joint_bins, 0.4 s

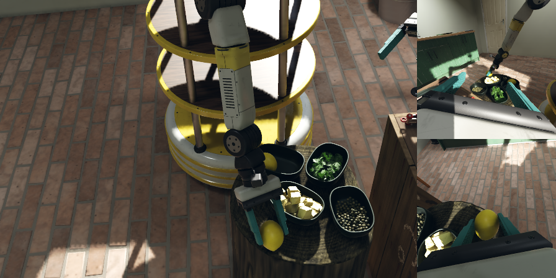R joints -16 106 -17 51 151 13 33, 774 42 44, 56 21 -80, 34 -94 0, 61. L joints 73 68 7 93 55 71 -7, 450 417 326, 63 -72 -28, -77 -53 -36, 110. Camera 1503 -48 1166, -70 -4 -72, 3 100 -9

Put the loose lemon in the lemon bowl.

104 97 112 189 152 155 126 118 128 128 128 128 128 128 128 255
